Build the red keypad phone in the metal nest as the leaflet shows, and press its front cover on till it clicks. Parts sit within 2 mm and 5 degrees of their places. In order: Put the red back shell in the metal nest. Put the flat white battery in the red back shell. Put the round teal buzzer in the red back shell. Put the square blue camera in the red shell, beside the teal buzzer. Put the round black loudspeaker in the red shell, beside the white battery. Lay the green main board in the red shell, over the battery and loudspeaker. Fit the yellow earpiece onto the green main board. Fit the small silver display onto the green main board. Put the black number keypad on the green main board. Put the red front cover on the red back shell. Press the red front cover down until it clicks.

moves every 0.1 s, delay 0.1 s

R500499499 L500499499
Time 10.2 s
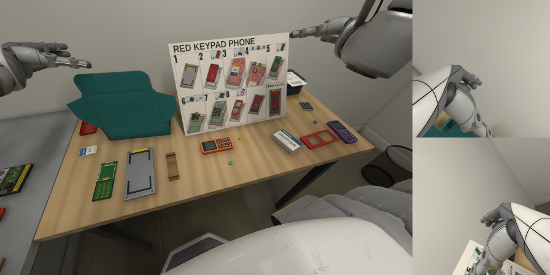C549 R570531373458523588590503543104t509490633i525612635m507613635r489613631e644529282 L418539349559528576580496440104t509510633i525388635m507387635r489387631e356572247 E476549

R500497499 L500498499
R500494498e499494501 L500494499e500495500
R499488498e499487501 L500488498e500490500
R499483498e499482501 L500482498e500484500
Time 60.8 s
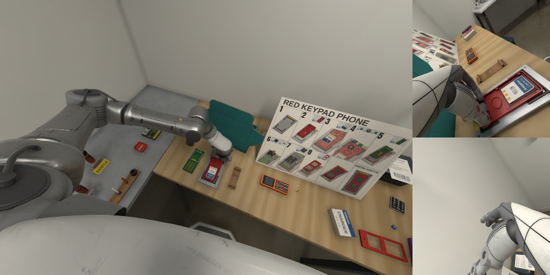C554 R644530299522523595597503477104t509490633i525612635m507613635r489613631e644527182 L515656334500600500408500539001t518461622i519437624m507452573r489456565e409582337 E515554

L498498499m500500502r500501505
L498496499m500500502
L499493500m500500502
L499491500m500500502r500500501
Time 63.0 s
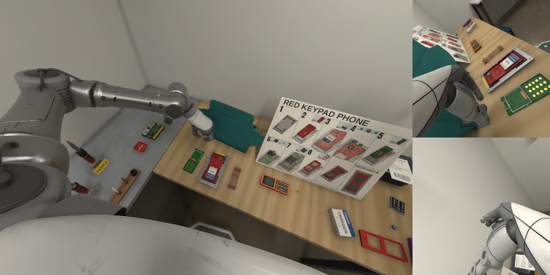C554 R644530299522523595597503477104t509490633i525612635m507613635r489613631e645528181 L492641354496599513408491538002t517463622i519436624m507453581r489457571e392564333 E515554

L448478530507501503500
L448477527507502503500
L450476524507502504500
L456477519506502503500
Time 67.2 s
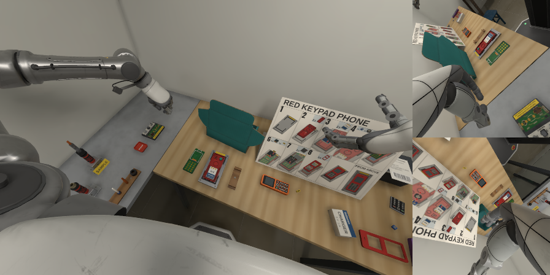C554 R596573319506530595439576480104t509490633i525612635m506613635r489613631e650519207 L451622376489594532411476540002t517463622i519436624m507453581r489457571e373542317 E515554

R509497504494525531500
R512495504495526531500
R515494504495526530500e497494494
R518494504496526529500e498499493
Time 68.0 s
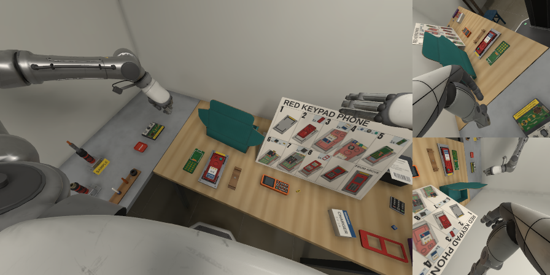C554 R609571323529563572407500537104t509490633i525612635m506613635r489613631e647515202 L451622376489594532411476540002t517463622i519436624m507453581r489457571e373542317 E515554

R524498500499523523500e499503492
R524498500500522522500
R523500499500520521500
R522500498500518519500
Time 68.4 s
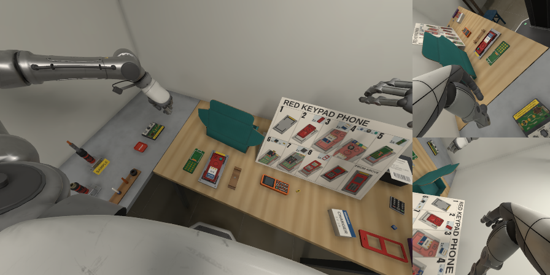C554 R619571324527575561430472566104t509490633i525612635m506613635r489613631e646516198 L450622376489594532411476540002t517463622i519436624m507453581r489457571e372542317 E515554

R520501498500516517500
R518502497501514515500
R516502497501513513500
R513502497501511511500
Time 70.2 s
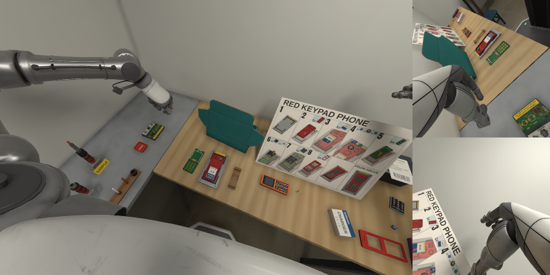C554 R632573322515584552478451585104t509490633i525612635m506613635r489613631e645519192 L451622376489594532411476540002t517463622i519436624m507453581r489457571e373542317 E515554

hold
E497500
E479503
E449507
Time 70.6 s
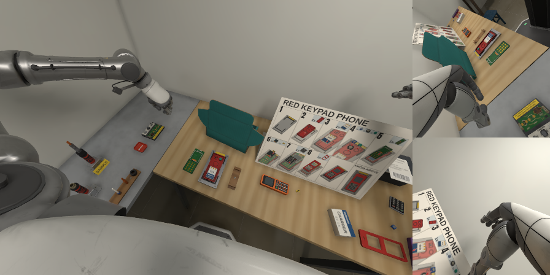C554 R632573323515584552478451584104t509490633i525612635m506613635r489613631e645519193 L450622375489594531411476539002t517463622i519436624m507453581r489457571e372542317 E515554

E414512
E387515
E374517
E380516
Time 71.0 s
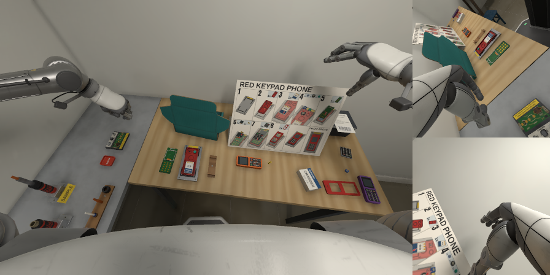C557 R593572363496584554450451572104t509490633i525612635m506613635r489613631e650518246 L404621350479594526403476506002t517463622i519436624m507453581r489457571e351542269 E495557

E403513
L500499499501500500500 E439509
R500499499
hold
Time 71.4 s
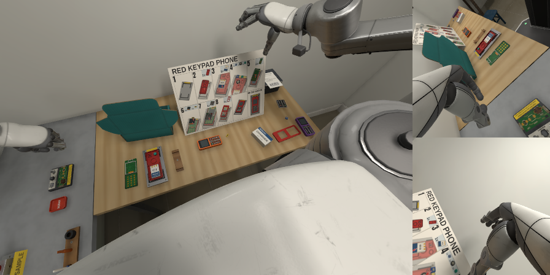C560 R536571389476584549427451547104t509490633i525612635m506613635r489613631e634517302 L366620306470594516408477469002t517463622i519436624m507453581r489457571e348541210 E472560

hold
hold
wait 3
Ri499500500m500493500r500498500
Ri496500500m499472494r499479500
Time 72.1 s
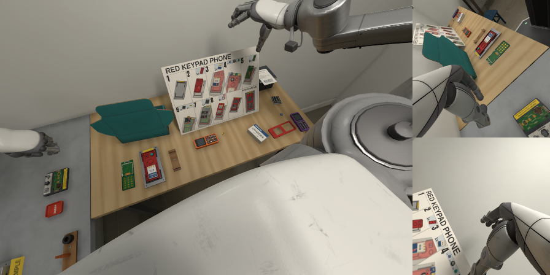C560 R533571390475584548425451546104t509490633i525612635m506613635r489613631e632517306 L364620303470594516409477467002t517463622i519436624m507453581r489457571e349541206 E471560

Ri493500500m499446474r499445485
Ri493500499m500444451r500437458
Rm501465457r501455444
Rm501488476r502483456
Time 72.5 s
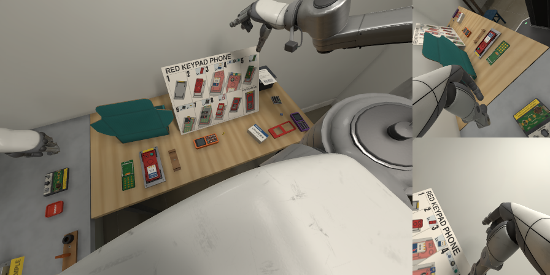C560 R533571390475584548425451546075t509490633i518609635m506552599r488550604e632517306 L364620303470594516409477467002t517463622i519436624m507453581r489457571e349541206 E471560

Rm501497492
Rm500499494
R501499499t501504501i500501500r500501498
R508496502499500499500t501507501i499498500m500501497r500501499
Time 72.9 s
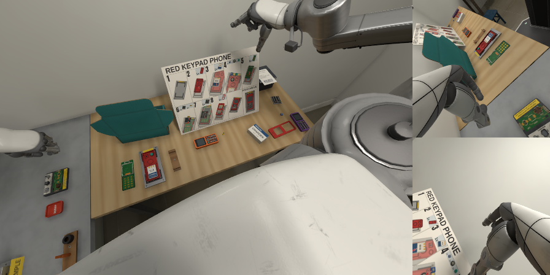C560 R533571390475584548425451546071t509490633i517608636m507546582r489543572e632517306 L364620303470594516409477467002t517463622i519436624m507453581r489457571e349541206 E471560

R515493506497501497500t502510501i500494500
R521494508496501495500t502510500i500491500
R523498508497501493500t502510500i500490500
R524499509497502492500t502509497i500490496
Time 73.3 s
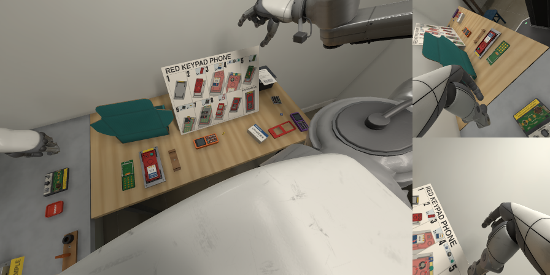C560 R539570393479587545423457548055t511502634i517600636m507547581r489544571e632513303 L364620303470594516409477467002t517463622i519436624m507453581r489457571e349541206 E471560

R531502511497504490500t502509494i500490493
R544505513497506488500t503510491i500491491
R555509513498512489500t503510490i500491491
R561513510499519495500t502510493i500491494
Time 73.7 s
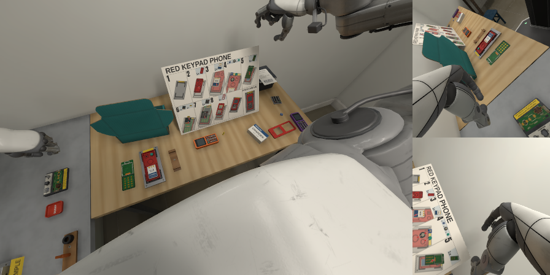C560 R555571398496591541422471555036t513515627i517586628m507547581r489544571e628502301 L364620303470594516409477467002t517463622i519436624m507453581r489457571e349541206 E471560

R559516505501524501500t502509497i501490497
R554519499502528505500t501507500i501490500
R547522494502529507500t501504500i502489500
R539524489502530509500t501503500i501495500 L500500499
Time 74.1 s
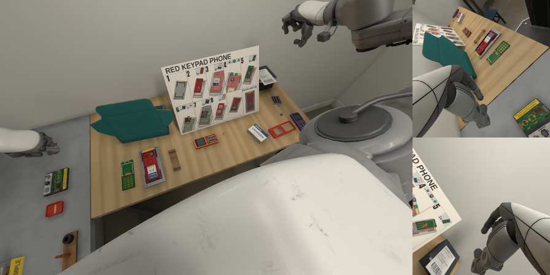C560 R579578401508591541446469579020t515525622i517574624m507547581r489544571e630503294 L364620303470594516409477467002t517463622i519436624m507453581r489457571e349541206 E471560

R531526485502530509500t500503500i500495500e503506497
R526529482502530510500t501505500i500497500
R522534479499529511500
R517537477494528512500t501505500
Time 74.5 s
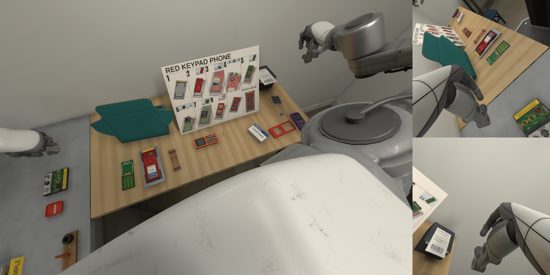C560 R592589395512591539488463592012t516529622i518568624m507547581r489544571e632506291 L364620303470594516409477467002t517463622i519436624m507453581r489457571e349541206 E471560

R513543476489527512500t500502500
R509550476485525511500t500505499i501494498m500500499r500500499
R504556477483520510500t500501500i500499500r500499500
R501560479483515508500t500503499i500498499r500499500
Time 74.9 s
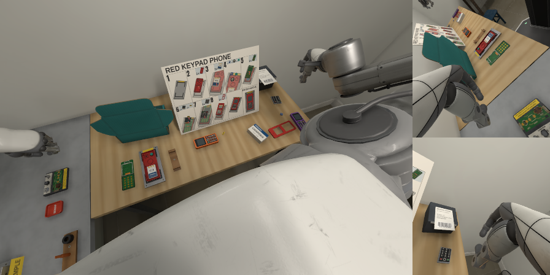C560 R597609385507598519527480594006t517533622i519565623m507547580r489544571e632508297 L364620303470594516409477467002t517463622i519436624m507453581r489457571e349541206 E471560

R500560482487510505500t500501501i499503501m500500501
R500558486491506503500t500501500
R499551490494503502500r500501500
R499543494
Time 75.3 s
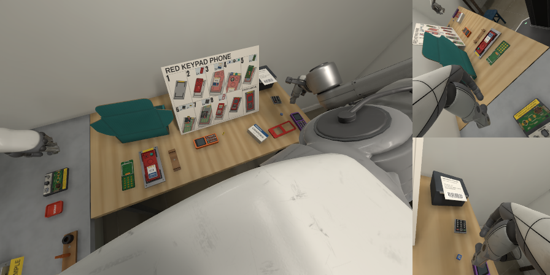C560 R597634378501600502540498591006t517535622i518567624m507547581r489543571e630517311 L364620303470594516409476467002t517463622i519436624m507453581r489457571e349541206 E471560

R499533496
R499525497
R499515498
R500506499
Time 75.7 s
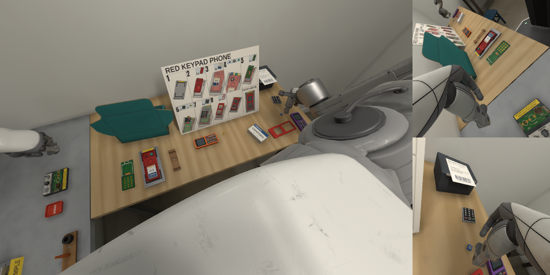C560 R597647377500600500541500591006t517535622i518567624m507547581r489544571e627525319 L364620302470594516409476467002t517463622i519436624m507453581r489457571e349540206 E471560

hold
hold
hold
R500503499
R500507499500499500500
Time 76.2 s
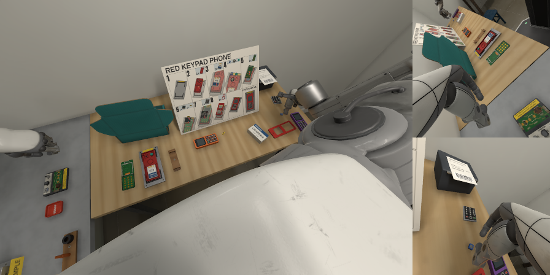C560 R597648377500600500541500591006t517535622i518567624m507547581r489544571e627527321 L364620302470594516409477467002t517463622i519436624m507453581r489457571e349540206 E471560

R500511499
R500513499
R500514499
R499512499
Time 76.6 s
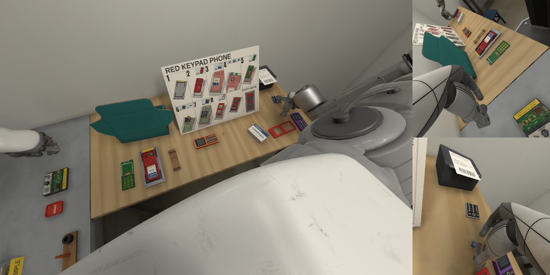C560 R597653377500600500540500592006t517535622i518567624m507547581r489544571e626530323 L364620303470594516409477467002t517463622i519436624m507453581r489457571e349540206 E471560

R500510499
R500507499
R500504499
R500502499e497500505
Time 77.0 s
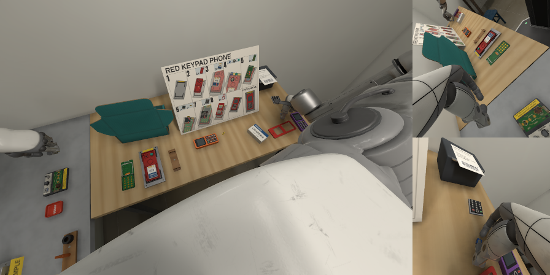C560 R597657377500600500540500592006t517535622i518567624m507547581r489544571e625533325 L364620302470594516409477467002t517463622i519436624m507453581r489457571e349540206 E471560

hold
hold
hold
Rt500503500i500496500
Rt501504500i501495500
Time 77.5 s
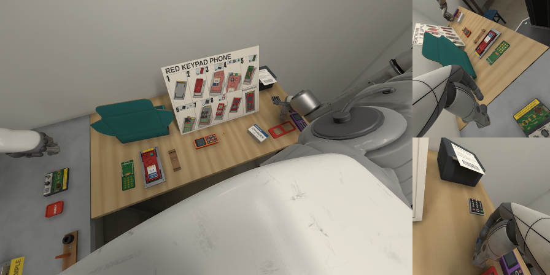C560 R597658377500600500540500592006t517535622i518567624m507547581r489544571e625534326 L364621302470594516409477467002t517463622i519436624m507453581r489457571e349541206 E471560

Rt501504500i501495500
Rt501504500i501495500
Rt500504500i500495500
Rt500504501i500495500
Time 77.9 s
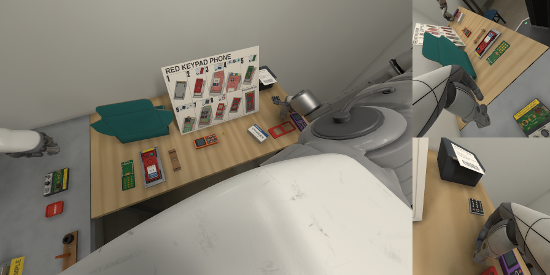C560 R597658377500600500540500592000t518539622i519562624m507547580r489544571e625534326 L364620302470594516409477467002t517463622i519436624m507453581r489457571e349541206 E471560

Rt500502499i500497498m500500499r500500499
Rt500503498m500500497r500500497
Rm500500496
Rr500500497
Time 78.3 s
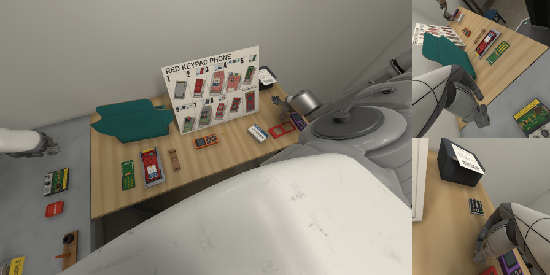C560 R597658377500600500540500592000t518539623i519561624m507547579r489544569e625534326 L364620303470594516409477467002t517463622i519436624m507453581r489457571e349541206 E471560

Rt500503499m500500497r500500497
hold
hold
hold
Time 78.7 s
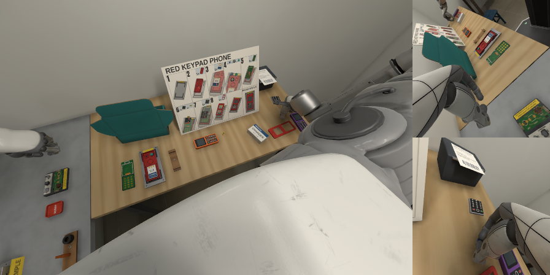C560 R597658377500600500540500592000t518539622i519561624m507547575r489544566e625534326 L364620302470594516409477467002t517463622i519436624m507453581r489457571e349541206 E471560

R500498499
Rm500500499r500501499
R500497499
R500497499
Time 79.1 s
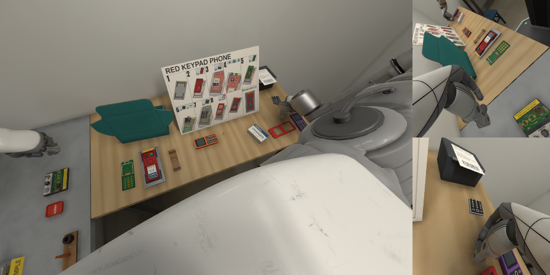C560 R597658377500600500540500592000t518539622i519561624m507547575r489544565e625534326 L364620302470594516409477467002t517463622i519436624m507453581r489457571e349541206 E471560

R500496499
R501495499
R500492499
R495488497500498500500
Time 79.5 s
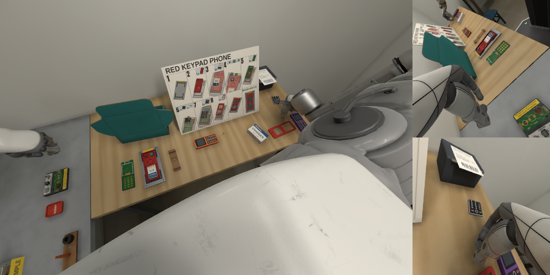C560 R597657377500600500540500592000t518539622i519561624m507547574r489545565e625533325 L364620302470594516409476467002t517463622i519436624m507453581r489457571e349541206 E471560

R488484495500496500500
R477480491500490500500
R467479487500482500500
R459481483500474500500
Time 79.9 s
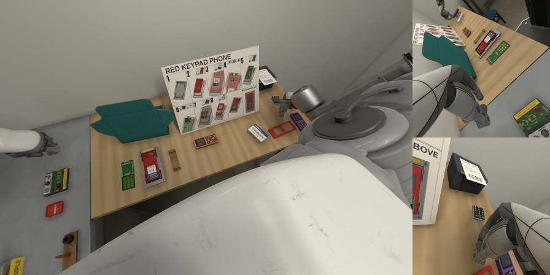C560 R590650374500600500530500595000t518539622i519561624m507547574r489545565e626529323 L364620302470594516409476467002t517463622i519436624m507453581r489457571e349541206 E471560

R455484482500470501500
R451487480499468501500
R450489480499468500500
R448491480500468501500
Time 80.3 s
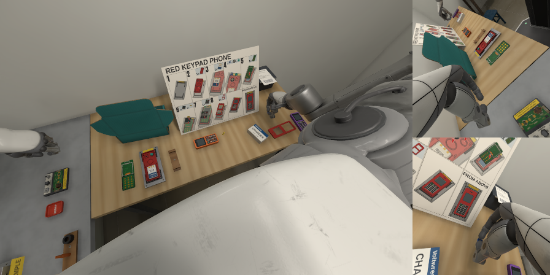C560 R571644367501600500488500599000t518539622i519561624m507547574r489545565e627526321 L364620303470594516409477467002t517463622i519436624m507453581r489457571e349541206 E471560

R447492479500468501500
R444494478500468501500
R442495478499467501500e487511521
R441496477499467501500
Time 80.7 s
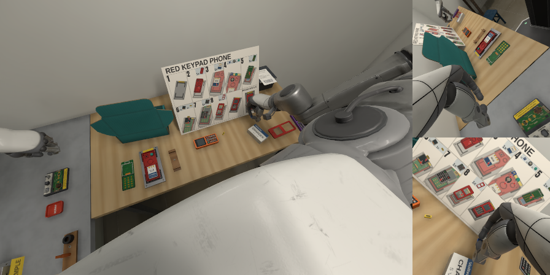C560 R549641358501600501446500584000t518539622i519561624m507547574r489545565e625529324 L364620303470594516409477467002t517463622i519436624m507453581r489457571e349541206 E471560

R439496477500468501500
R439498476500469500500
R438499476500470500500e464515540
R438500476499471501500e454511543
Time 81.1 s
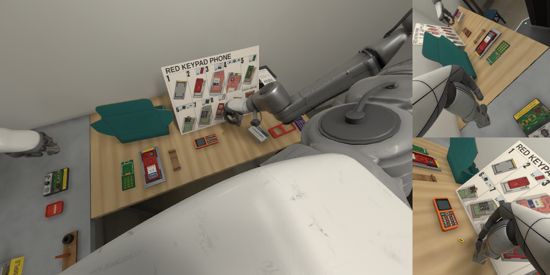C560 R524640349501600500414500551000t518539622i519561624m507547574r489545565e617535336 L364620302470594516409476467002t517463622i519436624m507453581r489457571e349541206 E471560

R438501477499473501500
R439502477500474500500
R439503476500475500500
R439503476500477501500
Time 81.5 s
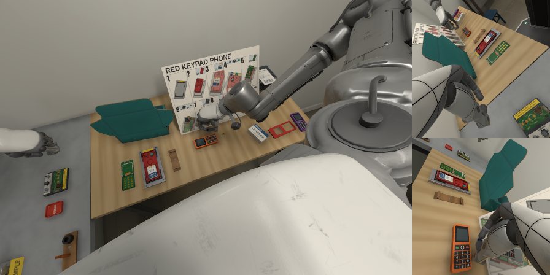C560 R498641339501600500401501514000t518539622i519561624m507547574r489545565e595539353 L365620302470594516409476467002t517463622i519436624m507453581r489457571e349540206 E471560

R440504476500479501500e426504527
R440505476500481501500
R439506477500483500500
R440508477500486500500
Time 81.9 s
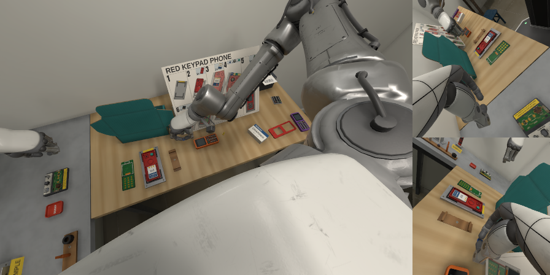C560 R473643329500600500401500484000t518539622i519561624m507547574r489545565e565541364 L365620302470594516409476467002t517463622i519436624m507453581r489457571e349540206 E471560

R441509477500489501500
R446510479500493501500
R451509481e444512493
R461509484500499501500e456512492
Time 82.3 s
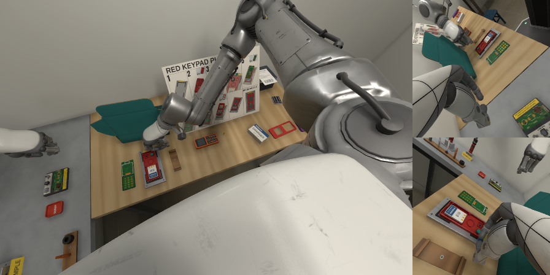C560 R449648320501600500405501470000t518539622i519561624m507547574r489545565e536545365 L365620302470594516409477467002t517463622i519436624m507453581r489457571e350540206 E471560

R469510488
R479509492
R487507495
R495504498
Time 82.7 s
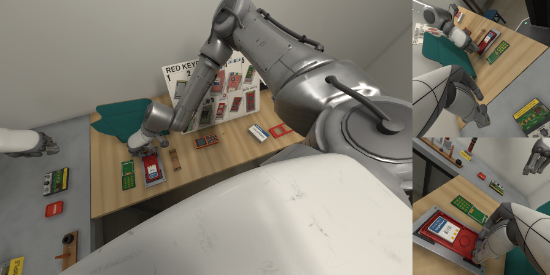C560 R437651315501600500405501470000t518539622i519561624m507547574r489545565e520548362 L365620302470594516409477467002t517463622i519436624m507453581r489457571e350540206 E471560

hold
R502500500
hold
hold
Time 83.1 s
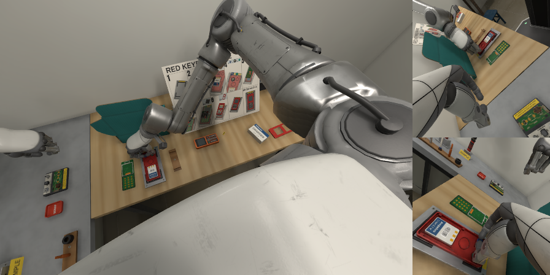C560 R436652315500600500405500470000t518539622i519561624m507547574r489545565e519550362 L365620302470594516409477467002t517463622i519436624m507453581r489457571e350540206 E471560

hold
R502499501
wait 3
R501499500500501500500
R501499501500503500500
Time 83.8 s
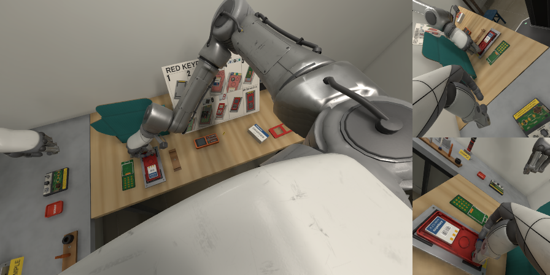C560 R436652315500600500405500470000t518539622i519561624m507547574r489545565e520550362 L365620302470594516409477467002t517463622i519436624m507453581r489457571e350540206 E471560

R501500501
hold
R501501499501501501500
R501502499
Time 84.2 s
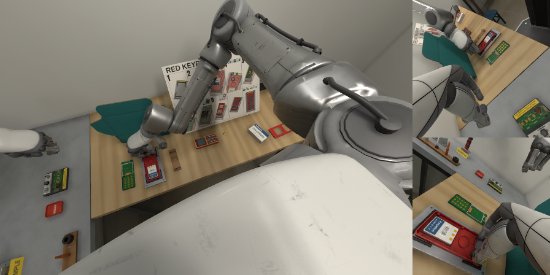C560 R436653316500600500404500472000t518539622i519561624m507547574r489545565e520551362 L365620302470594516409477467002t517463622i519436624m507453581r489457571e350540206 E471560

R502502499500500500500
R501501500
R501500500
hold
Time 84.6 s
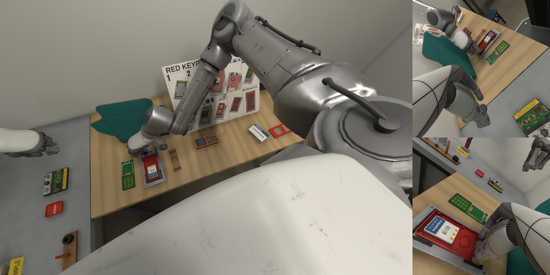C560 R436654316500600500404500473000t518539622i519561624m507547574r489545565e520552362 L365620302470594516409477467002t517463622i519436624m507453581r489457571e350540206 E471560

hold
Rt500502499i500499500
Rt500501500i500499500
Rt500499500i500501500
hold
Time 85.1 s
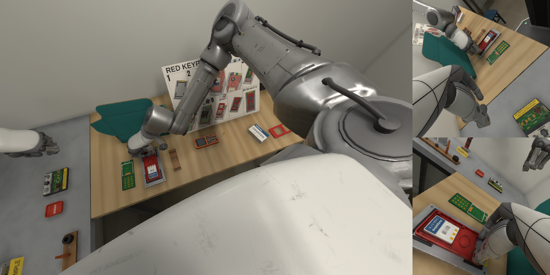C560 R436654316500600500404500473000t518539622i519561624m507547574r489545565e520552362 L365620302470594516409477467002t517463622i519436624m507453581r489457571e350540206 E471560

Rt500498500i500502500
Rt500498500i500503500m500500502r500499502
Rr500499504
Rm500500502r500499505
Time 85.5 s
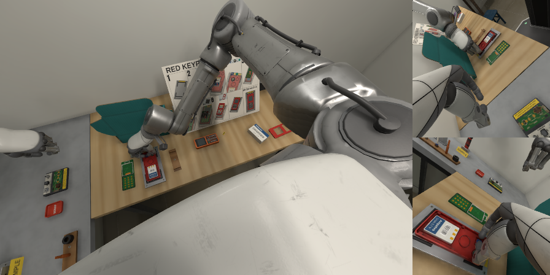C560 R436654316500600500404500473001t517537622i519563624m507547574r489545565e520552362 L365620302470594516409477467002t517463622i519436624m507453581r489457571e350540206 E471560

Rm500500502
R501497500m500500502r500500502
R501495500m500500502r500500501
R501492499m500500502r500500501
